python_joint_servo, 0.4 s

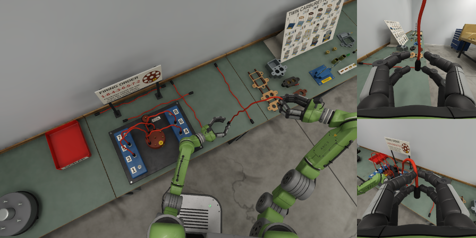R joints 31 49 77 8 124 -136 91, 617 -251 521, 45 79 -40, 87 -49 0, 0, tips 18 -5 145, 18 8 147, -18 13 146, -18 -11 146. L joints -10 -14 50 75 82 -58 48, 607 -77 218, 58 -82 -4, -82 -58 2, 26, tips 18 22 145, 18 -20 145, -18 -21 145, -18 20 145. Torso joints 620. Base. Camera 223 187 1354, 32 0 -95, 7 -100 3
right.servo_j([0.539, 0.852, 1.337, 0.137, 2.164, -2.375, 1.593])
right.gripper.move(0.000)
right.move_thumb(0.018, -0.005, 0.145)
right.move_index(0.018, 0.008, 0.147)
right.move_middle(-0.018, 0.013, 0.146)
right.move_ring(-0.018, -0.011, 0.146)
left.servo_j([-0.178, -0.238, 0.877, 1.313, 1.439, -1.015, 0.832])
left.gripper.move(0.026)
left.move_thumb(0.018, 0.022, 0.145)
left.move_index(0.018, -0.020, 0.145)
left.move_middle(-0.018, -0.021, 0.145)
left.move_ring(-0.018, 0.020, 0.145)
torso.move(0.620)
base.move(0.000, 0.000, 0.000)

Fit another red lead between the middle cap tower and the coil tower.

right.servo_j([0.539, 0.851, 1.338, 0.138, 2.165, -2.374, 1.593])
right.move_thumb(0.018, 0.017, 0.133)
right.move_index(0.018, -0.027, 0.125)
right.move_middle(-0.018, -0.018, 0.129)
right.move_ring(-0.018, 0.020, 0.128)
left.servo_j([-0.204, -0.236, 0.879, 1.314, 1.421, -0.985, 0.835])
left.gripper.move(0.032)
left.move_thumb(0.018, 0.024, 0.146)
left.move_index(0.018, -0.024, 0.147)
left.move_middle(-0.018, -0.024, 0.147)
left.move_ring(-0.018, 0.024, 0.147)
